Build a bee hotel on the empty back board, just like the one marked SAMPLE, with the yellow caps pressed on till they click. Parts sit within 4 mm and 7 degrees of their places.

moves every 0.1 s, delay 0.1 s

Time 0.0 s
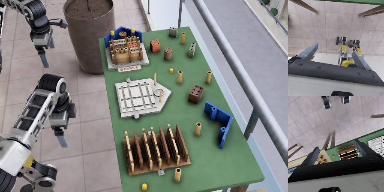C548 R436714403500600500498500600110e411670336 L404708491500600500502500400110e349665536

hold
B500500503
B500500511
B500500522
R500500501 B500500532
L499500501 B500500542
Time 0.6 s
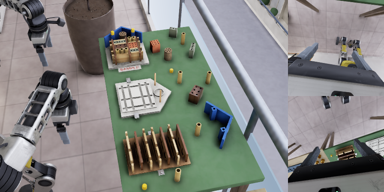C548 R436714407500600500493500600110e413670338 L401708494500600500507500400110e345665537

B500500551
B500500558
R500500501 B500500565
B500500570
B500500574
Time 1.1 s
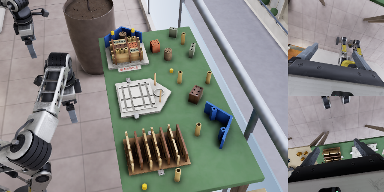C548 R436714430500600500472500596110e428670356 L382708506500600500529500404110e320665536

B500500576
B500500577
B500500576
B500500574
B500500570
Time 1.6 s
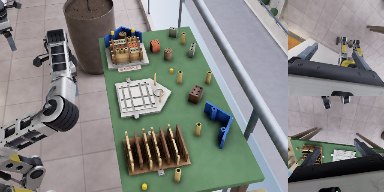C548 R428714459500600500445500583110e441670386 L354708516500600500555500417110e286665527

B500500564
B500500558
B500500550
B500500541
R500500499 B500500531
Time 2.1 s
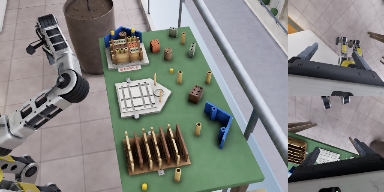C548 R416714478500600500427500569110e446670412 L331708518500600500573500431110e261665512

B500500521
L501500500 B500500511
R501500499 B503500503
L501500500 B509500500
B519500499
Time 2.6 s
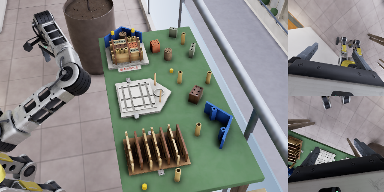C548 R413714483500600500424500565110e446670420 L326708518500600500576500435110e255665507

B529500500
R501501502 B537500500
B545500500
B551500500
B557500500
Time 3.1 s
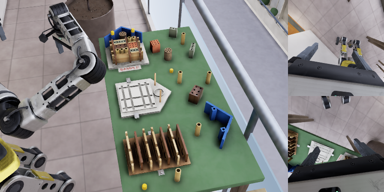C548 R425714498500600500424500565110e457670433 L339708533500600500576500435110e267665520

B561500500
B565500500
B566500500
B567500500
B566500500
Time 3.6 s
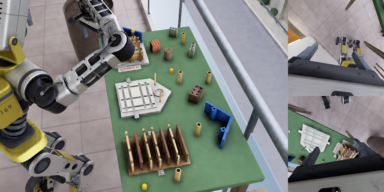C548 R449715525500600500424500565110e480670459 L362708560500600500576500435110e289665546

B564500500
B560500500
B556500500
B550500500
B543500500
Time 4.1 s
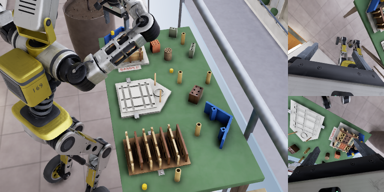C548 R469715549500600500424500565110e502670486 L382708584500600500576500435110e312665573

B535500500
B526500500
B517500500
B508500500
B502500497
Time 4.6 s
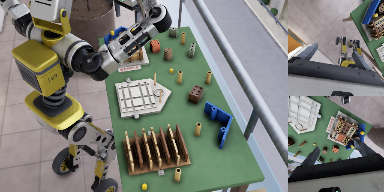C548 R481715563500600500424500565110e514670499 L394708598500600500576500435110e323665586

B499500490
B500500479
R501500500 L501500500 B501500469
B501500460
R501500499 B500500453
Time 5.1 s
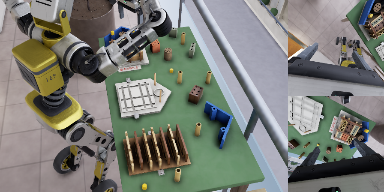C548 R485714557500600500429500570110e514670493 L401708598500600500571500430110e329665591

B500500445
B500500438
L501500500 B500500432
B500500428
B500500425
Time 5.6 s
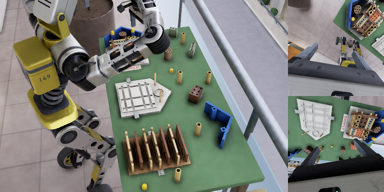C548 R497714536500600500447500585110e510670468 L425708596500600500553500415110e352665605

B500500423
B500500422
B500500422
B500500424
B500500427
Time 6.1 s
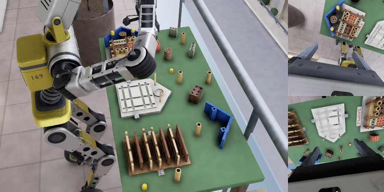C548 R504714506500600500475500597110e497670438 L453708585500600500525500403110e386664616

L500500500 B500500431
B500500436
B500500443
B500500450
B500500458
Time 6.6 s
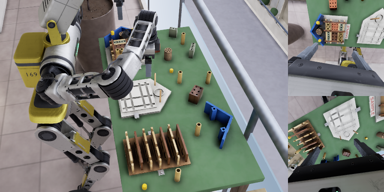C548 R503714481500600500500500600110e479670416 L474708570500600500500500400110e417664616

B500500467
B500500476
R500500501 L499500501 B500500485
hold
R500500501
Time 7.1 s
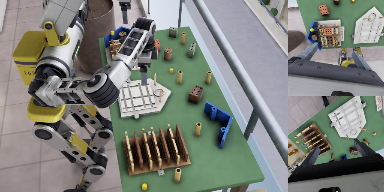C548 R501714471500600500510500600110e469670408 L480708562500600500490500400110e431665614

hold
hold
R500501498500501500492 L501501500
R501506492500506500500 L504505502500498500500
R504514482500514500481 L509512505500495500500
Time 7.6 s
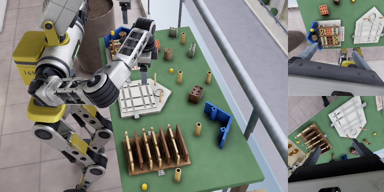C548 R501715471500600500511500599102e469670408 L480709563500600500491500400110e431665614

R507525467500524500500 L517524509500492500500
R508535456500533500480 L524535512500489500500
R509540451500537500500 L527541514500487500500
R509541450500537500480e481518470 L528542515500486500500
R509541451500537500500e481518473 L527539515500487499500
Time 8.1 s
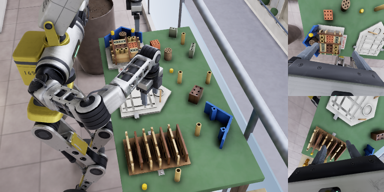C548 R506732450500600500562500578049e463678394 L492726569499600500510500401110e436669615

R509540451500537500482e483519477 L523534513500488499500
R509539452500535500500e485519481 L516524508500492499500
R508536457500532500500e487517485 L510514505500495499500
R505529472499521500500e492511491 L505506503
R502520487499510499500 L501502501
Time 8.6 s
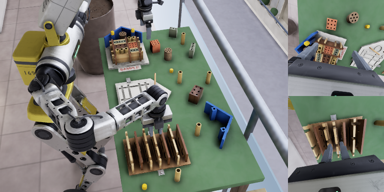C548 R510754424499600500597501524025e454688382 L501740574500600500527500404110e443671615

R501510496
R500503499500500500497
R500500500500500500500
hold
hold
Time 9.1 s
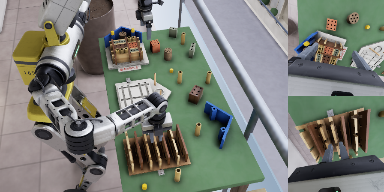C548 R511758422500600500598500519022e453690381 L501740574500600500527500404110e443671615

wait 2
R500506501
R500514501
R500522500
R500526499
R500521500
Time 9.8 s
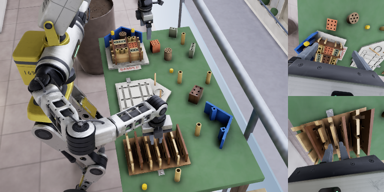C548 R511763423500600500598500519022e454692381 L501740574500600500527500404110e443671615

R500512500
R500505500
hold
hold
R500500500500500500479
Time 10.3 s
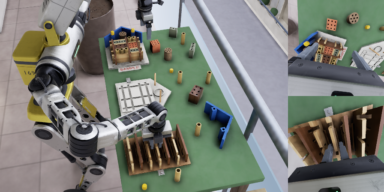C548 R511770423500600500598500519022e455695381 L501740574500600500527500404110e443671615

hold
hold
hold
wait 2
R500489500
R500476502
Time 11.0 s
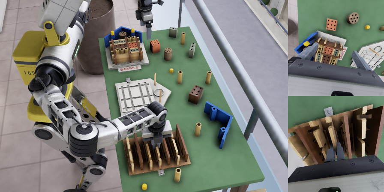C548 R510769423500600500598500519007e455695381 L501740574500600500527500404110e443671615

R499463513
R498458527e507479510
R497468544e517479519
R496484557e525486526
R495494562e529491531
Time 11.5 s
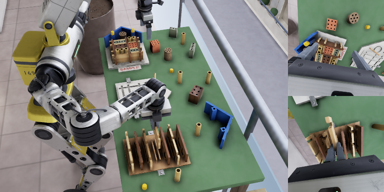C548 R510751438500600500598500519007e458687385 L501740574500600500527500404110e443671615

R495498563e530493536
R495500563e529494540
R495500563e527496544
R495499563e524496548
R495500562e520498548
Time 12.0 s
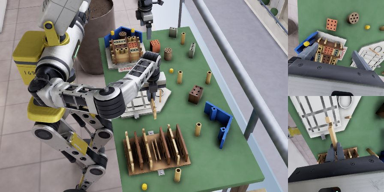C548 R507751469500600499598500519007e474683407 L501740574500600500527500404110e443671615

R495505556e516501546
R496512548
R498520534
R499525521
R499523510
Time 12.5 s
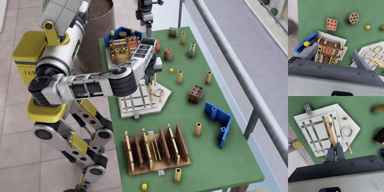C548 R504757499500600499598500519007e482685431 L501740574500600500527500404110e443671615

R500517504
R500512501
R500509500
R500506500
R500503500
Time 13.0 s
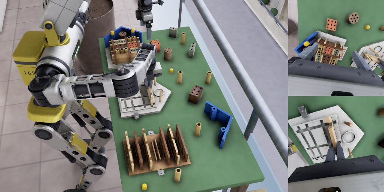C548 R504765500500600500598500519007e484690434 L501740574500600500527500404110e443671615

hold
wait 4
R500504500
R500507500
R500505500
hold
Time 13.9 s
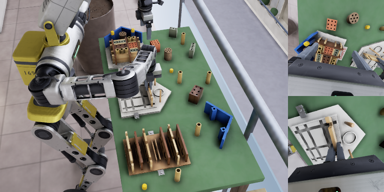C548 R504767500500600500598500519007e484691434 L501740574500600500527500404110e443671615

hold
R500502500
R500503500500500500510
hold
hold
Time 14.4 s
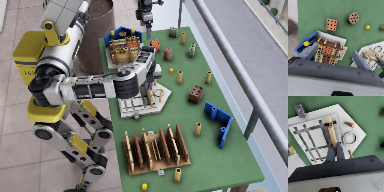C548 R504768500500600500598500519017e484692434 L501740574500600500527500404110e443671615

hold
R500499500
R500490500
R500479498
R497466489
R494459478
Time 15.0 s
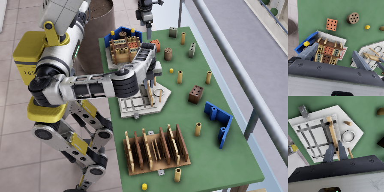C548 R504762499500600500598500519017e484689434 L501740574500600500527499404110e443671615

R491469461
R488485448500500501503e482487450
R486496442
R485501441
R485503441
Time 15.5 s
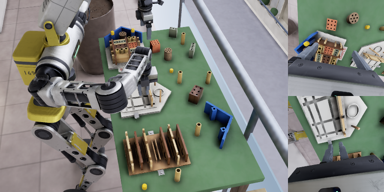C548 R498750474500600500598500519020e475681411 L501740574500600499527499404110e443671615

R486504441
R486503441e460506454
R485503441e455507457
R485503441e452512460
R486503441499500500503e450516465
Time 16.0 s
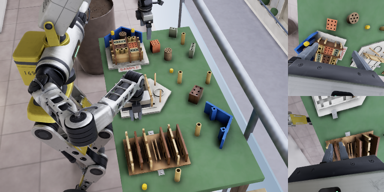C548 R491752445500600501598500519020e455685383 L501740574500600499527499404110e443672615

R486505445e451516472
R488507451
R493511469
R497513486
R500509496
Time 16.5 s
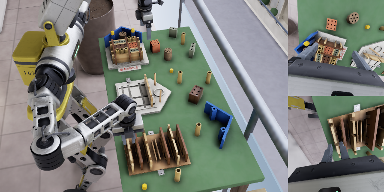C548 R484756418500600500598500519023e431693370 L501740574500600500527499404110e443671615

hold
R500500500
hold
hold
R500507500
R500515500
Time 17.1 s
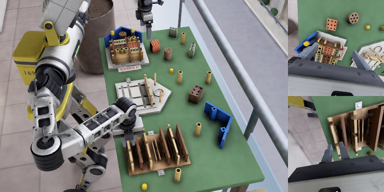C548 R484757417500600500598500519023e431694369 L501740574500600500527500404110e443671615

R499523500500499500500
R500526500
R500521500
R500512500
R499505500
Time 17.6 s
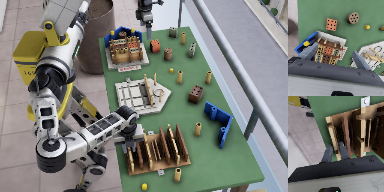C548 R484768417500600500598500520023e433697370 L501740574500600500527500404110e443671615

hold
R500500500
R500500500500500500477
hold
hold
hold
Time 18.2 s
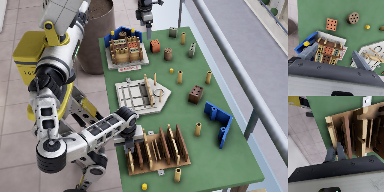C548 R484770417500600500598500520007e433697370 L501740574500600500527500404110e443671615

hold
hold
R500489500
R500476502
R500463513
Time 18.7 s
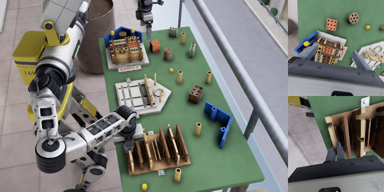C548 R484766418500600500598500520007e432697369 L501740574500600500527500404110e443671615

R500457526e514479507
R500467543e530475515
R500483557e544477524
R500494563e550480532
R500498565e550482538
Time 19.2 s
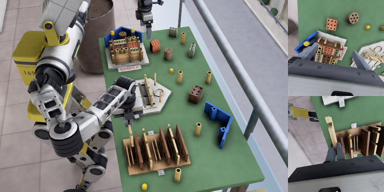C548 R484750439500600499598500520007e445687376 L501740574500600500527500404110e443671615

R499500565e548485545
R499501565e544488550
R500500565e539491554
R500501564e534494556
R500507559e528501554
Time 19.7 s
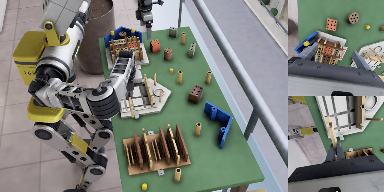C548 R483750475500600499598500520007e470678403 L501740574500600500527500404110e443671615

R501513551e521505548
R501520536
R501525522
R501523511
R501518505
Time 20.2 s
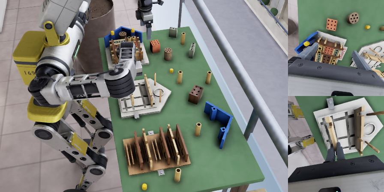C548 R483760495500600499598500520007e481682426 L501740574500600500527500404110e443671615

R500513502
R500509501
R501506500
R501503500
R500501500
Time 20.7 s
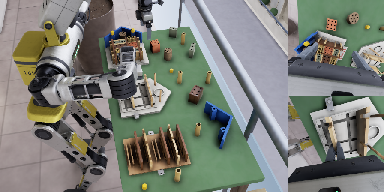C548 R483765496500600500598500520007e482685429 L501740574500600500527500404110e443671615

hold
hold
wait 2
R500504500
R500508499
R500506500
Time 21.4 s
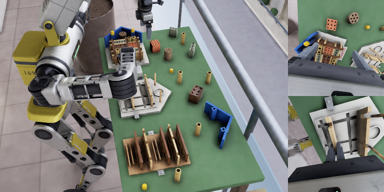C548 R483767496500600500598500520007e482686429 L501740574500600500527500404110e443671615

hold
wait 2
R500501500
R500503500500500500510
hold
hold
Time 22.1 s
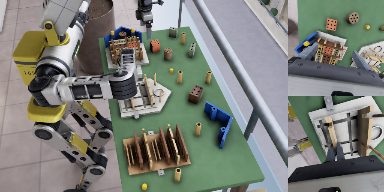C548 R483768496500600500598500520014e483687429 L501740574500600500527500404110e443671615

hold
R500498499
R500490499
R500479499500502500500
R502467493500509500500
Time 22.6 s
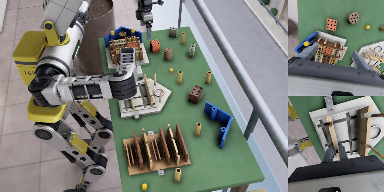C548 R483765496500600500598500519017e482686429 L501740574500600500527500404110e443671615

R504461485500518500500
R505472478500527500500e487480476
R506488473500532500500e487486475
R507498471500534500500e488493475
R507500471500535501500e488495475
